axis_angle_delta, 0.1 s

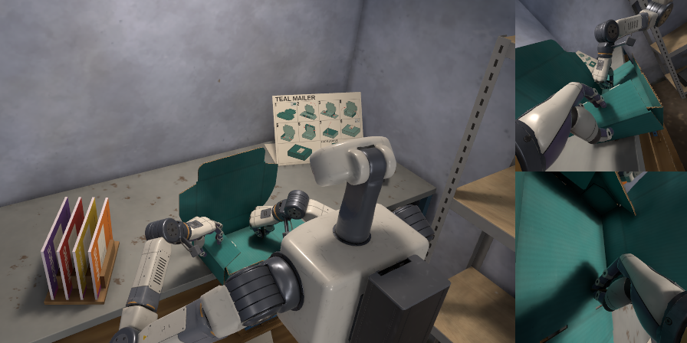R 549 -130 862, 32 -23 -92, 60 80 1, 0, tips 12 31 123, 21 41 122, 6 43 122, -10 43 56, -22 42 51. L 496 86 938, 11 -37 -92, -24 89 -39, 46, tips 15 -13 125, 23 -69 125, 6 -79 125, -10 -40 66, -21 -39 60. Base. Camera -474 625 1923, 69 -49 -54, -53 -84 8

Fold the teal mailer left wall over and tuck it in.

right position: 0.1 -0.2 -1.2; rotation: 0.18 0.97 -0.13 1.0; thumb: 0.7 3.8 -1.9; index: -0.5 -1.3 -0.8; middle: -0.2 -1.5 -1.0; ring: 0.0 0.0 0.0; little: 0.1 -0.1 0.1
left position: 1.3 -1.4 -1.9; rotation: 0.88 -0.09 -0.47 6.2; gripper: 3.9; thumb: 0.0 -0.4 0.0; index: 0.0 0.3 0.0; middle: 0.0 0.5 0.0; ring: 0.0 0.0 0.0; little: 0.1 0.0 -0.1
base: 0.0 0.0 0.0
